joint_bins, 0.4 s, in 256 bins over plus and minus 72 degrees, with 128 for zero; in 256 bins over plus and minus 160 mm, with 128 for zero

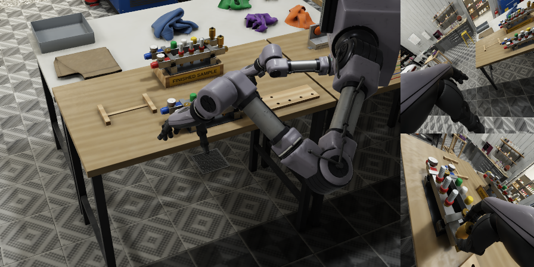R joints -26 19 116 -4 -58 36, 341 -385 111, -1 0 -100, 93 -38 -1, 39, tips 15 20 124, 23 74 125, 5 74 126, -11 40 64, -27 38 58. L joints 23 63 119 80 -86 -3, 480 400 458, 0 0 -100, -82 57 0, 96, tips 15 12 123, 26 -105 124, 5 -106 125, -16 -106 122, -40 -102 103. Torso joints 704. Base. Camera 334 1490 1335, 8 -79 -61, -99 -10 -1

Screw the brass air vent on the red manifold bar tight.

125 164 126 207 148 45 104 128 128 128 128 128 128 128 128 128 128 128 129 128 128 128 128 128 128 128 128 128 255 128 128 128 128 128 128 128 128 128 128 128 128 128 128 128 128 128 128 128
